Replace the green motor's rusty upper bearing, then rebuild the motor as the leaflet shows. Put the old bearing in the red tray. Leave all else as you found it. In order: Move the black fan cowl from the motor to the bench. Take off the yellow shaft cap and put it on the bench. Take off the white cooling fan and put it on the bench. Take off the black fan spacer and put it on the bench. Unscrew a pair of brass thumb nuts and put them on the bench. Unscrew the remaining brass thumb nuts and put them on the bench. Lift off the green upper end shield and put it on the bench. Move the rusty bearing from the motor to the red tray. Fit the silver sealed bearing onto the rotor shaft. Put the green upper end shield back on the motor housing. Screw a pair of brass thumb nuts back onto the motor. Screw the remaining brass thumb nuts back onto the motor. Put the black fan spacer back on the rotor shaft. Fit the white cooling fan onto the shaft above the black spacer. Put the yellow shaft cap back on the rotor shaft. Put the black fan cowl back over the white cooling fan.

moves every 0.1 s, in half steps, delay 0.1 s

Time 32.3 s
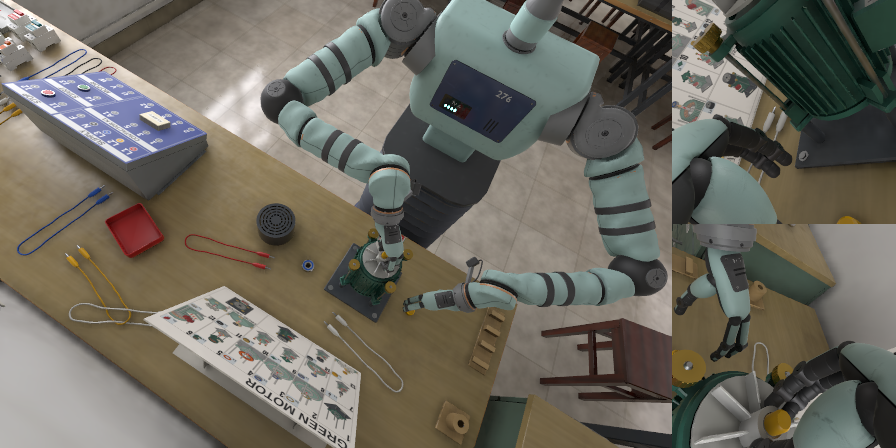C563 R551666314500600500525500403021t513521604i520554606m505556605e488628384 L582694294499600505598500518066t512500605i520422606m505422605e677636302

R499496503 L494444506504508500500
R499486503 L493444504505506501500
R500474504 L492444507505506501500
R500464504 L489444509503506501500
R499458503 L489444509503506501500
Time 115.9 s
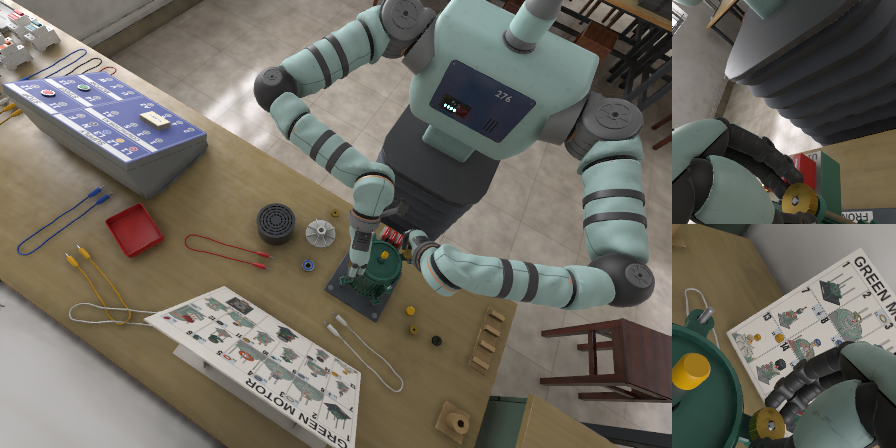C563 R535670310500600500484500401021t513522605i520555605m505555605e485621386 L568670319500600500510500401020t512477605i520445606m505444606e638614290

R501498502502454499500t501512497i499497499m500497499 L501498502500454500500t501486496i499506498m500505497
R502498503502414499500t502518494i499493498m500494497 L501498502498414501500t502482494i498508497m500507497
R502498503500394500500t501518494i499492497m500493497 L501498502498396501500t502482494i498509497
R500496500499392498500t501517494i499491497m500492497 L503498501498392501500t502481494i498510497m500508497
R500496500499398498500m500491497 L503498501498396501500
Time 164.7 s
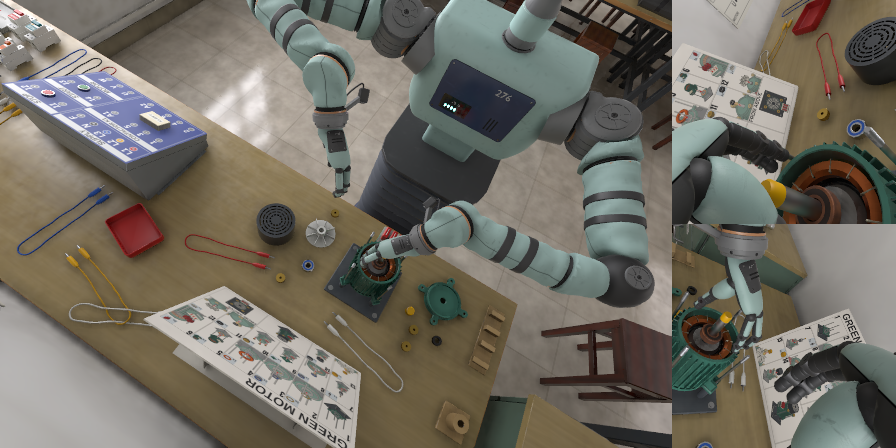C563 R518638346500600500525500403060t513503605i520575606m505576605e473591431 L551671315501600500597499524078t513506605i520416606m505416606e641616290

R501498502
hold
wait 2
R504496500
L504498500
hold
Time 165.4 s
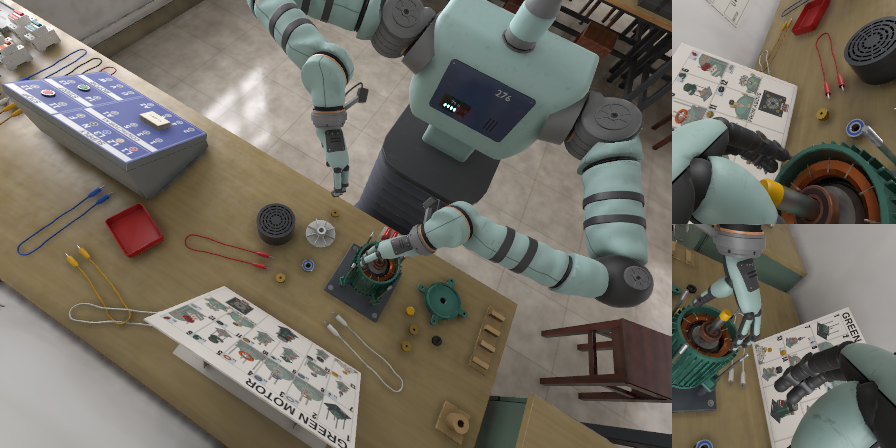C563 R518638346500600500525500403060t513503605i520575606m505576605e473591431 L551671315501600500597499524078t513506605i520416606m505416606e641617290

hold
hold
L501510502t500495500i500503500m500505500
L504522502t500489500i500509500m500510500
R503498501 L504520502t500489500i500510500m500511500
L503512501t500490499i500509499m500511499
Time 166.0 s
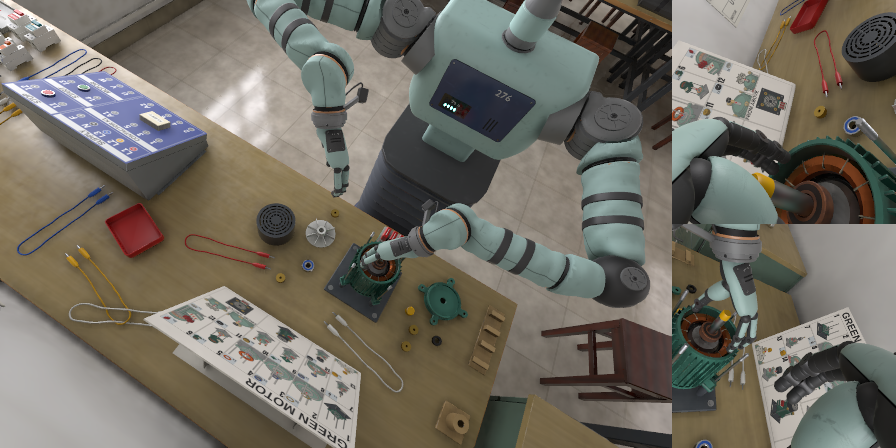C563 R518638346500600500525500403060t513503605i520575606m505576605e473591431 L551674315501600500597499524068t513501605i520421606m505421606e641619291

Lt500490499i500508499m500512499
Lt500489500i500509500m500512500
Lt500489500i501512500m500511500
L503498501t500498500i500502500m500501500
Lt500494499i500503499m500502499
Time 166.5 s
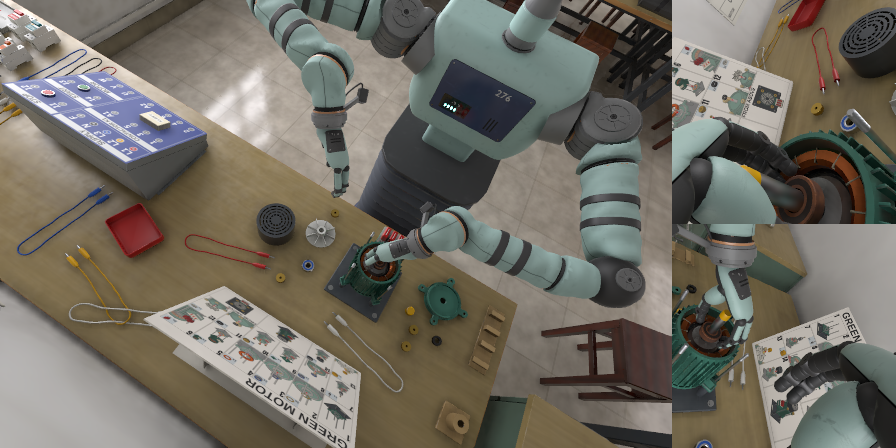C563 R518638346500600500525500403060t513503605i520575606m505576605e473591431 L551676315501600500597499524035t513484604i520436606m505439605e642620291

Lt500492498i499503499m500504498
Lt501491498m500505499
Lt501494500i500503500
Li500503500
L501494502t500493499i500504500m500505499
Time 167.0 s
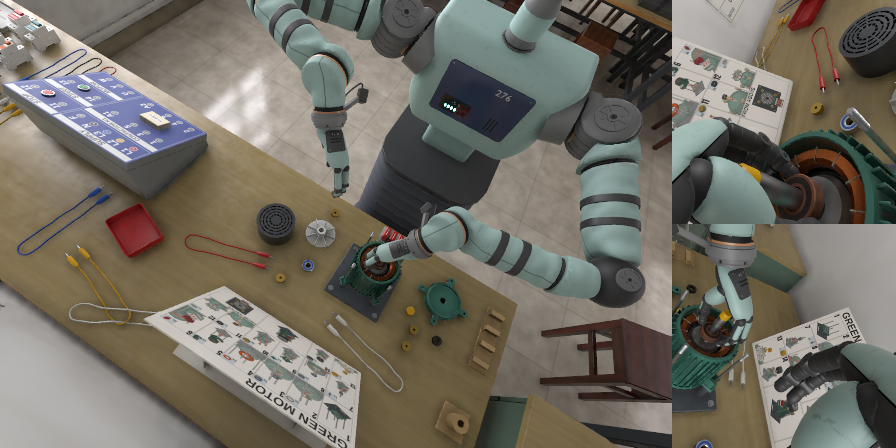C563 R518638346500600500525500403060t513503605i520575606m505576605e473591431 L551676314501600500597499524030t513481604i520438605m505439605e642620291

L501486502t500492498
L501474502t500491498i500505499m500505499
L503458501e499468494
L504446502e502460492
L501440502t500490498m500505499e499458494
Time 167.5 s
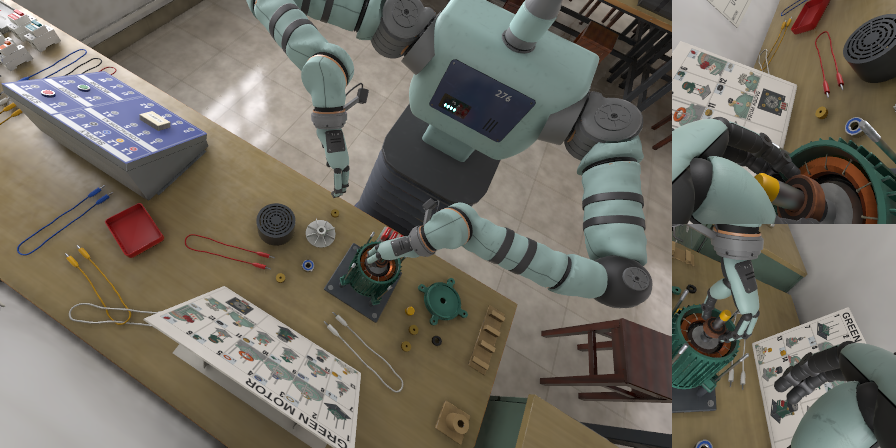C563 R518638346500600500525500403060t513503605i520575606m505576605e473591431 L551671314501600500597499524030t513482604i520440605m505440605e641616290

L501436502e497454495
L503432498
L506428491500498500500
L518424475
L530426456
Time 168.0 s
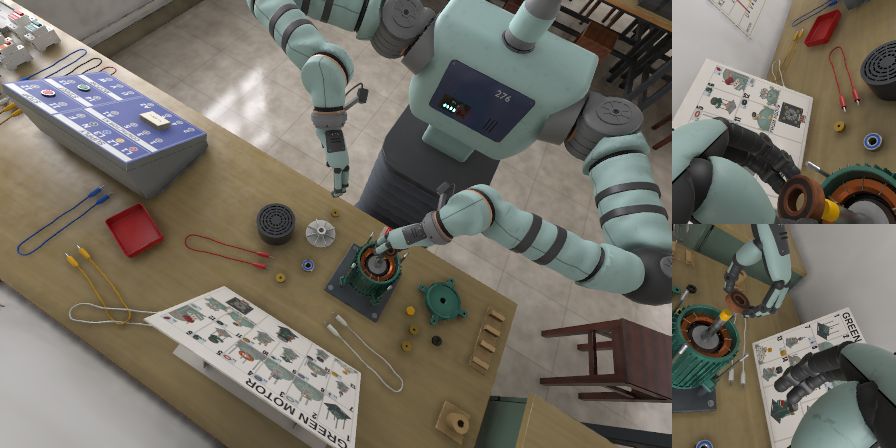C563 R518638346500600500525500403060t513503605i520575606m505576605e473591431 L552653313501600500597500525030t513482604i520440605m506440605e642603289

L538440439500498500500
L545456428
L551472418
L551482415500498500500
L551490415
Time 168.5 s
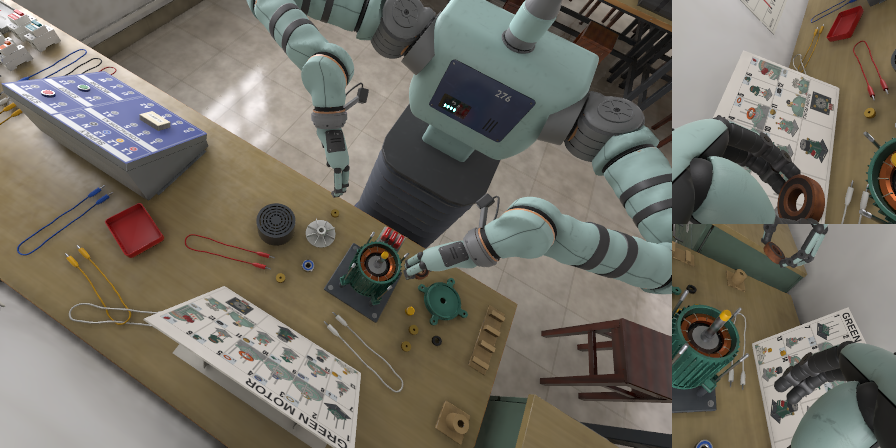C563 R518638346500600500525500403060t513503605i520575606m505576605e473591431 L562639296500600500597500526030t513482604i520440605m506440605e658594290

L550494416500498500500
L550498416
L551498418498498501500
L553498417
L550496416499498498500t502490498m500506498
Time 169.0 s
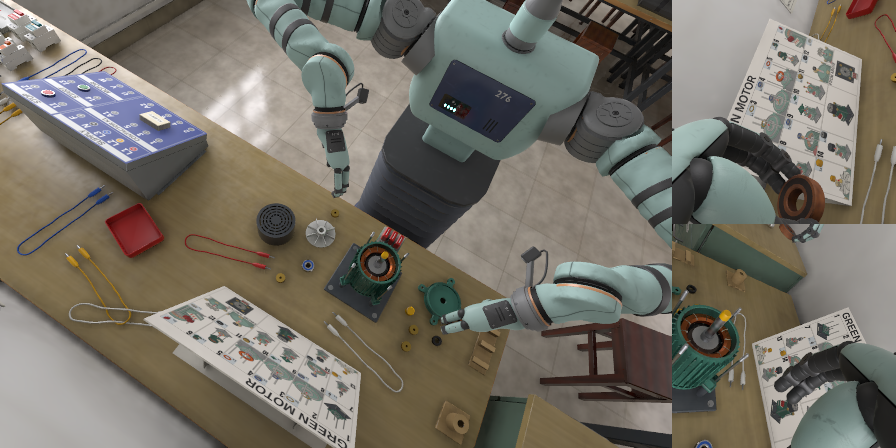C563 R518638346500600500525500403060t513503605i520575606m505576605e473591431 L576638272500600500596500527030t513482604i520440605m506440605e671596292

L547496420499498498500
L544496426
L539498437500498500500
L532498448
L524496462497498499500
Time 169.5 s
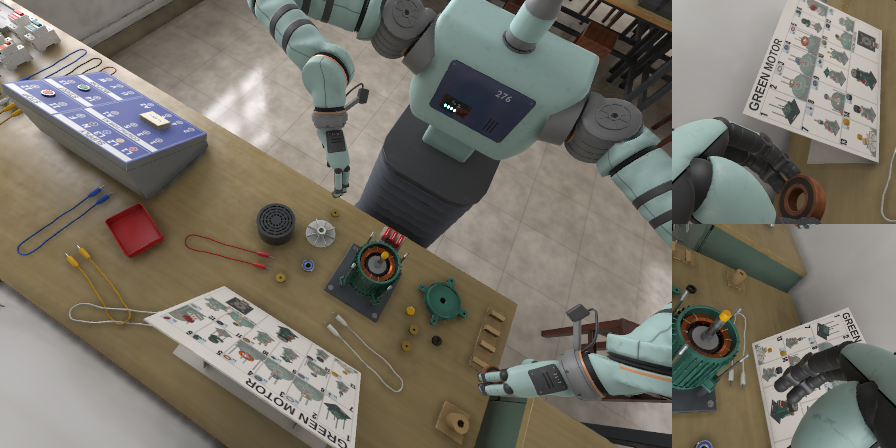C563 R518638346500600500525500403060t513503605i520575606m505576605e473591431 L589638250500600500596500529029t514482604i520440605m506440605e674598293

L518496475497498499500
L510496489
L503496498
hold
hold
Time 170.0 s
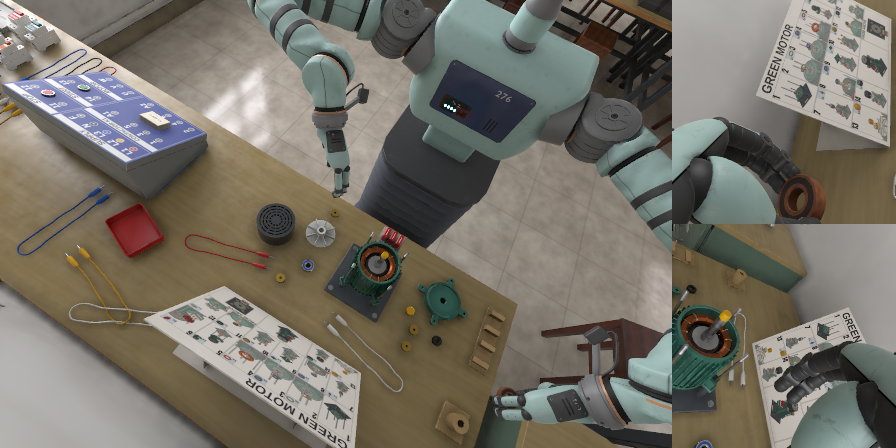C563 R518638346500600500525500403060t513503605i520575606m505576605e473591431 L593638243500600500596500530029t514482604i520440605m506440605e673599293

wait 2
Lt499490498
L500498504
hold
L499496503
hold
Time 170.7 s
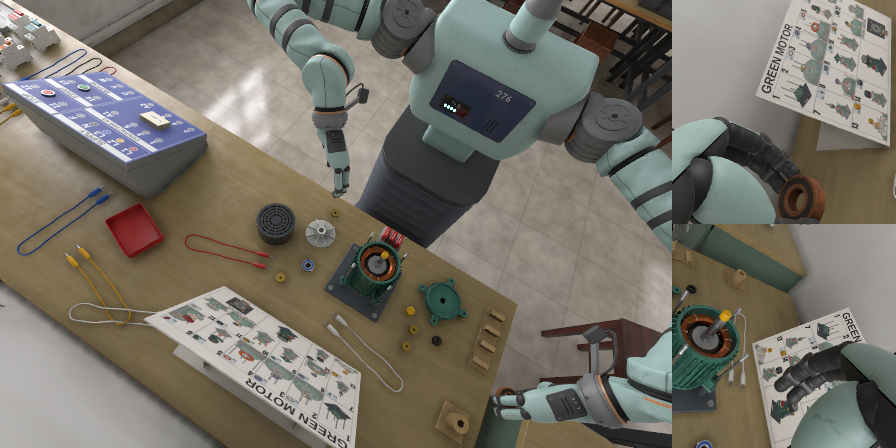C563 R518638346500600500525500403060t513503605i520575606m505576605e473591431 L593638244500600499596500530029t513482604i520440605m506440605e673599293

hold
B501497498
B502489494
B502477488
B503466482
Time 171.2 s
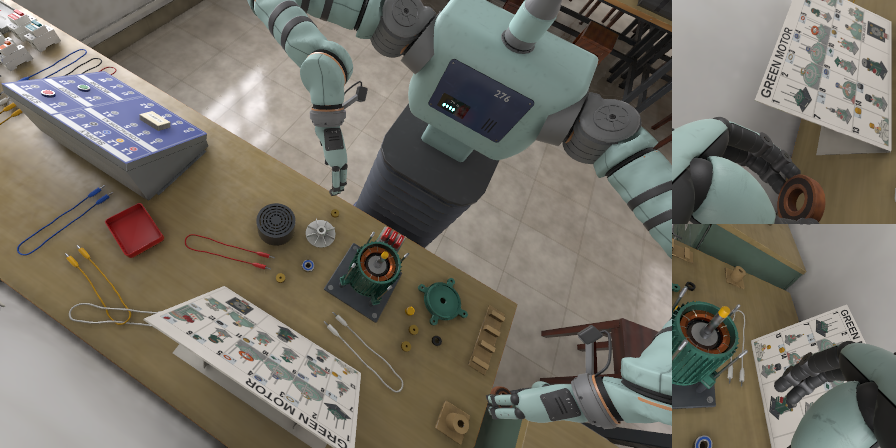C563 R516638348499600500524501403060t513503605i520575606m505576605e471591433 L589639244499600500596501528029t513482604i520440605m506440605e670599293

B505456476
B506448472
B506441469
Lt501490498 B506438467
B506438466
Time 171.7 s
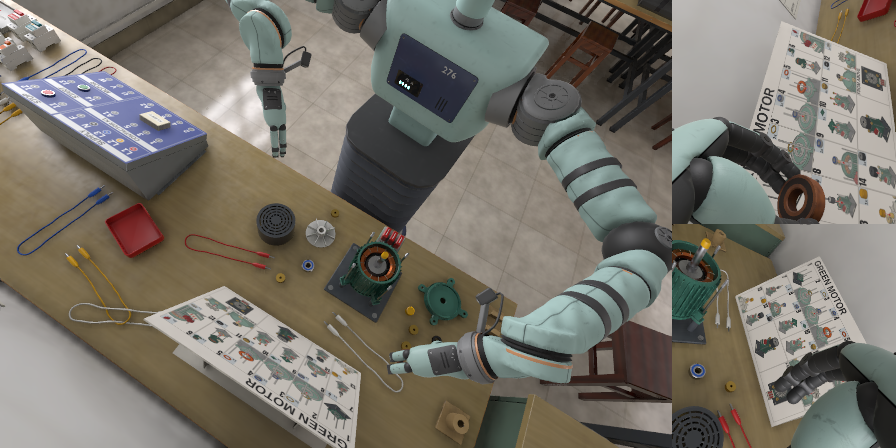C563 R483639370500600500513500401060t513503605i520575606m505576605e452591458 L545638260500600500598500518029t513482604i520440605m506440605e636599298

B506439467
B506443469
B506449473
B505458478
B503468483
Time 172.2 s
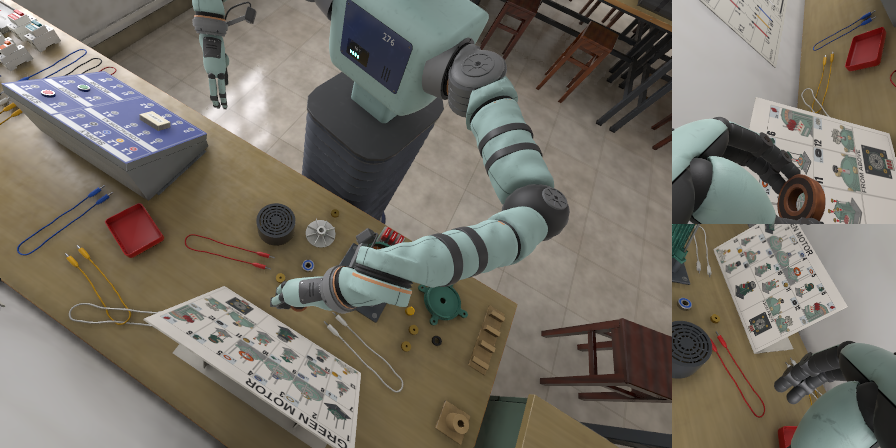C563 R451639400500600500502500400060t513503605i520575606m505576605e430591490 L500638283500600499600500507029t513482604i520440605m506440605e594599310

B502479488
B502490494
B504491495
B508481489
B511471484
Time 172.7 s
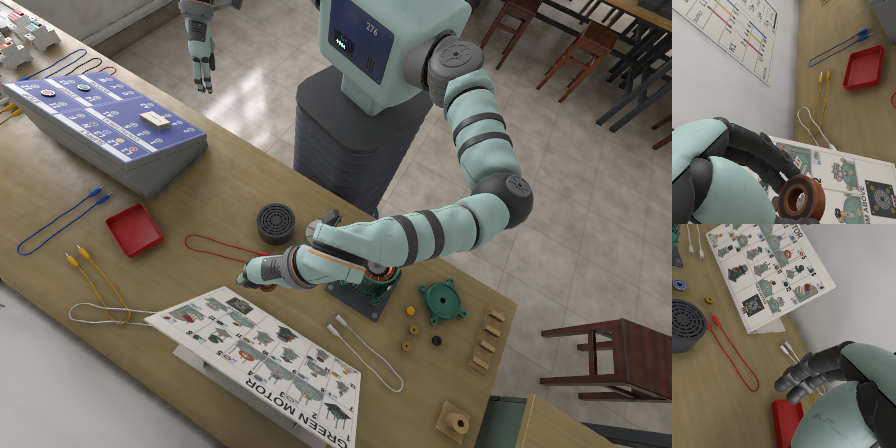C563 R444638408499600500498500400060t513503605i520575606m505576605e423591501 L488638289499600500600501503029t513482604i520440605m506440605e579599315

B511471484
B508481489
hold
B500499499
B500499499
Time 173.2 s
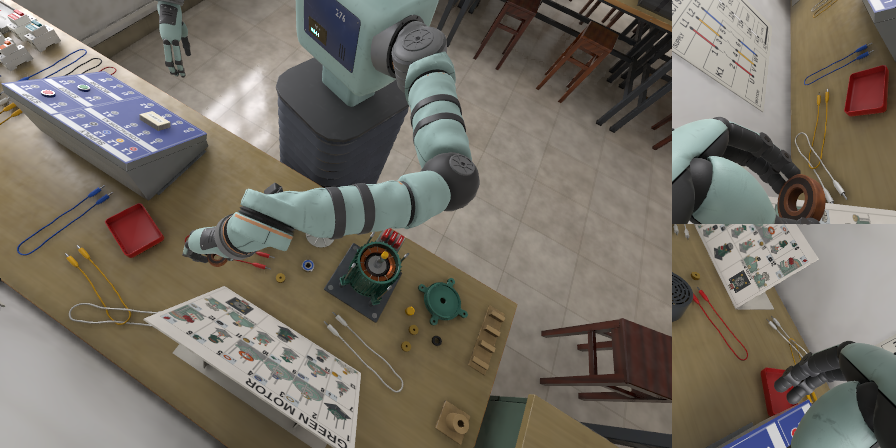C563 R428639419501600500494500400060t513503605i520575606m505576605e415591512 L467638298501600499600499499029t513482604i520440605m506440605e563599319

B501498499
B501497498
B502496498
B503495497
B502494497
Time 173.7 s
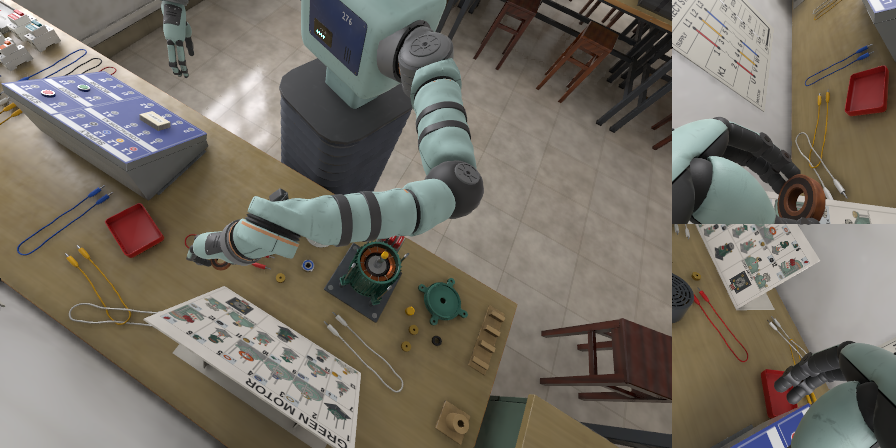C563 R429639419500600500493500400060t513503605i520575606m505576605e414591513 L467638298500600499600500498029t513482604i520440605m506440605e560599319

B502494497
B503494496
B503493496
B503492495
B504491495
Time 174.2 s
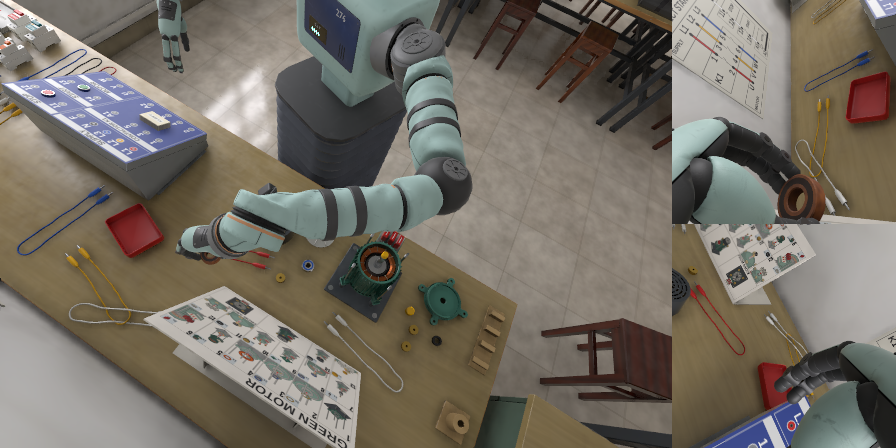C563 R426638421500600500492500400060t513503605i520575606m505576605e411591517 L463638300500600500600500497029t513482604i520440605m506440605e555599320

B504491495
B503491495
B504491495
B504490494
B504490494
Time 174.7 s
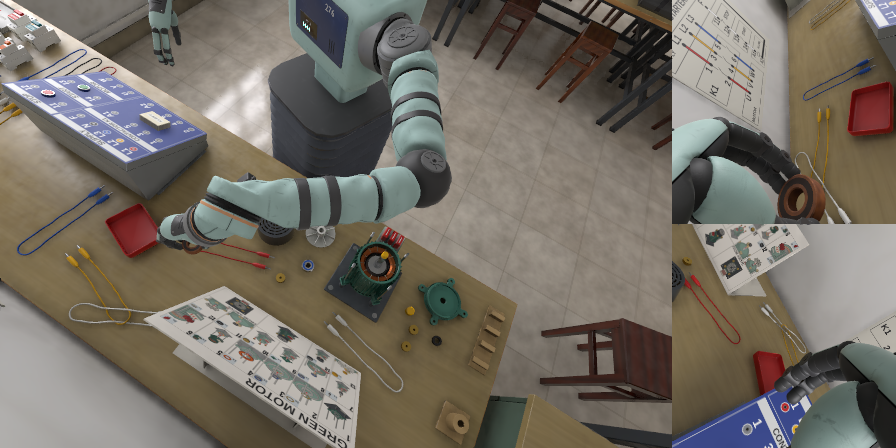C563 R420638426500600500490500401060t513503605i520575606m505576605e408591521 L454638304500600499600500495029t513482604i520440605m506440605e548599322

B504490495
B504490495
B504491494
B504491494
B503491495
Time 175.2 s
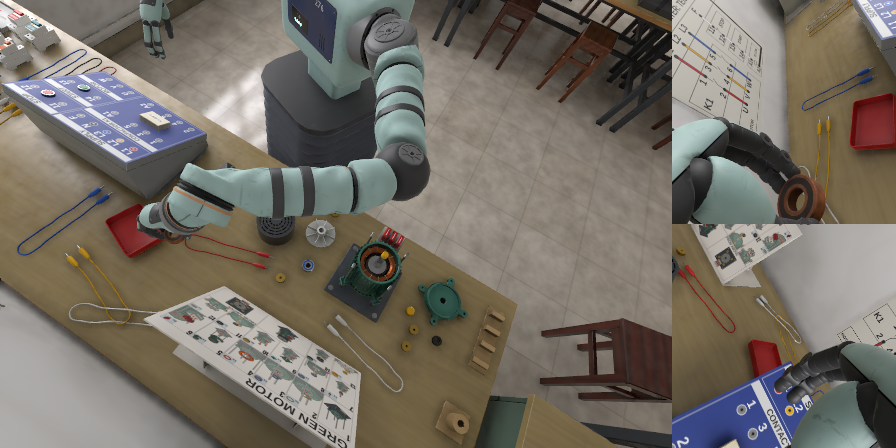C563 R414638432500600500487500401060t513503605i520575606m505576605e404591527 L445638309500600499600500492029t513482604i520440605m506440605e540599325

B503491495
B504492495
B504492496
B503492496
B502493496
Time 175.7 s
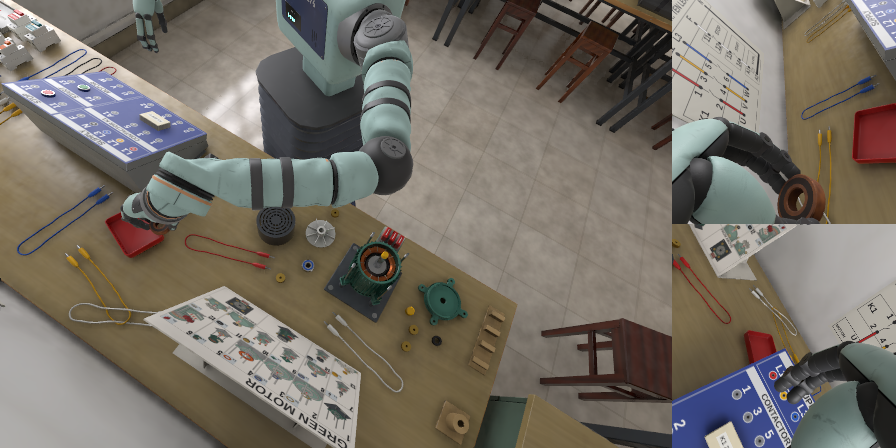C563 R409638436500600500486500401060t513503605i520575606m505576605e401591531 L439638313500600500600500491029t513482604i520440605m506440605e533599327

B502494496
B502495497
B502496497
B502496498
B502497498
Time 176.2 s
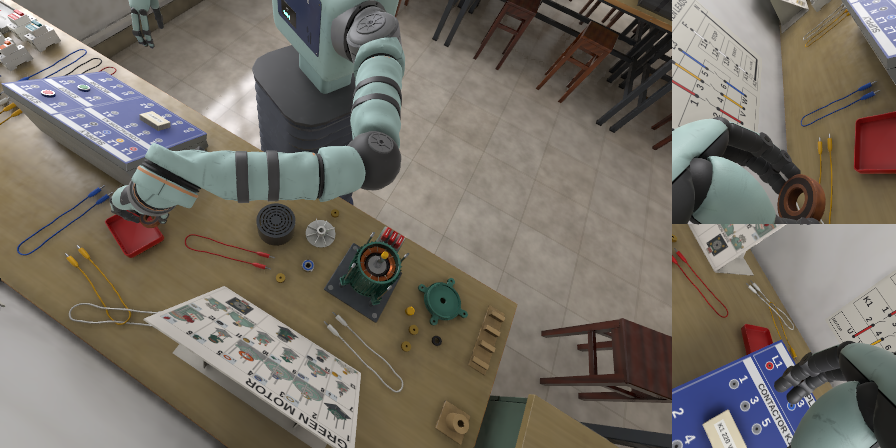C563 R407638439500600500484500401060t513503605i520575606m505576605e399591535 L434638316500600499599500489029t513482604i520440605m506440605e528599328

B501498499
hold
B500499500
hold
hold
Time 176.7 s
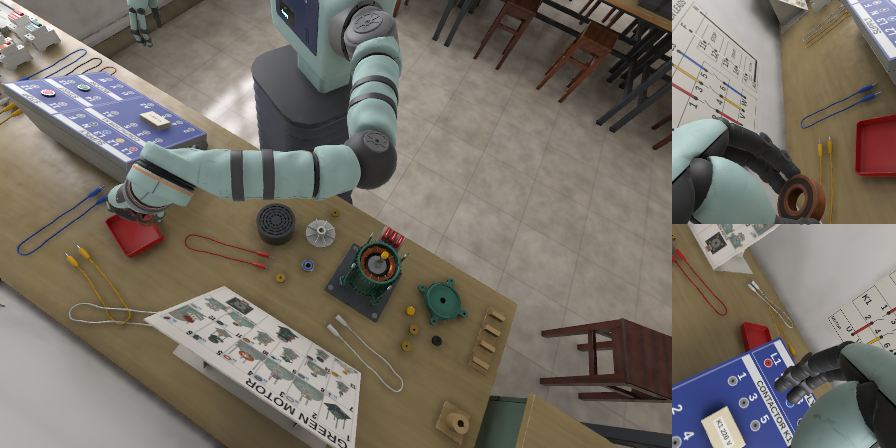C563 R406638440500600500484500401060t513503605i520575606m505576605e399591536 L433638316500600499599500489029t513482604i520440605m506440605e527599329

Lt502490498
hold
hold
hold
hold
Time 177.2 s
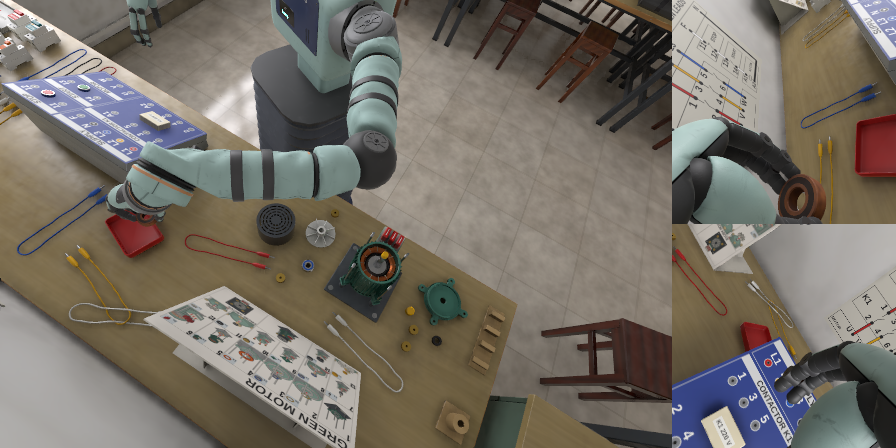C563 R406638440500600500484500401060t513503605i520575606m505576605e399591536 L433638316500600500599500489029t514482604i520440605m506441605e526599329

hold
hold
hold
Lt499490498
hold
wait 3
